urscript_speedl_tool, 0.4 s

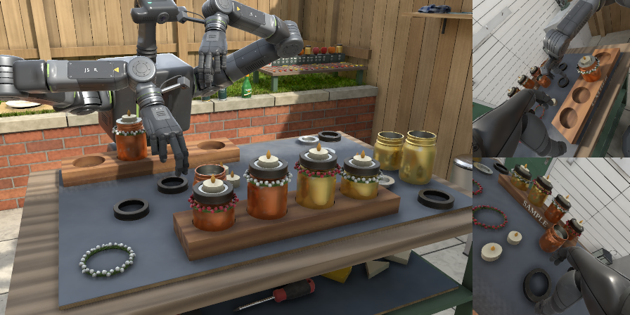R -152 358 888, 1 100 -2, 55 -2 -83, 84, tips 15 -3 124, 24 97 125, 7 96 126, -10 40 66, -21 39 59. L -79 212 1153, 0 100 -1, 9 1 100, 75, tips 15 -2 124, 24 -91 125, 6 -92 125, -10 -41 66, -21 -39 60. Base. Camera 1290, 0 36 93, 100 0 0

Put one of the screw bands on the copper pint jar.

speedl(in_tool([-0.001, -0.001, 0.009, 0.00, 0.00, 0.00]), a=5) # right
rq_move(32) # right
set_thumb([0.000, 0.000, 0.000]) # right
set_index([0.000, 0.000, 0.000]) # right
set_middle([0.000, 0.000, 0.000]) # right
set_ring([0.000, 0.000, 0.000]) # right
set_little([0.000, 0.000, 0.000]) # right
speedl(in_tool([0.000, 0.000, 0.000, 0.00, 0.00, 0.00]), a=5) # left
rq_move(57) # left
set_thumb([0.000, 0.000, 0.000]) # left
set_index([0.000, 0.000, 0.000]) # left
set_middle([0.000, 0.000, 0.000]) # left
set_ring([0.000, 0.000, 0.000]) # left
set_little([0.000, 0.000, 0.000]) # left
set_base([0.000, 0.000, 0.000])
